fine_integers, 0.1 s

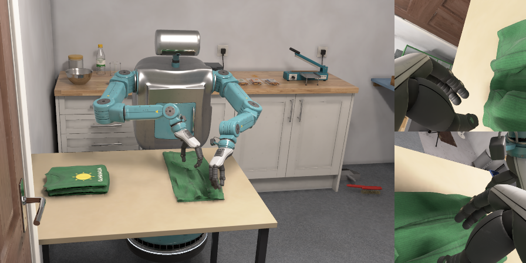R 547 0 78, -1 0 -100, 77 64 -1, 56, tips 15 11 124, 22 82 126, 4 82 125. L 733 74 63, 24 11 -96, -72 68 -10, 26, tips 15 -26 124, 21 -67 125, 4 -67 125. Base. Camera 2232 -377 856, -91 22 -35, 21 98 5
54721,24,7766,-13330,-28387,107,5565,1485,1139,12432,2169,8222,12561,410,8187,12506,73291,7404,6298,-11502,26303,86,2580,1482,-2627,12449,2089,-6690,12549,409,-6725,12546,0,0,0

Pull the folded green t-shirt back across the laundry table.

58150,-909,7808,-13951,-28114,62,5602,1491,1107,12433,2163,8215,12564,410,8139,12484,73288,7405,6280,-11503,26305,84,2580,1504,-2636,12476,2086,-6698,12547,413,-6775,12542,-10,-1,0
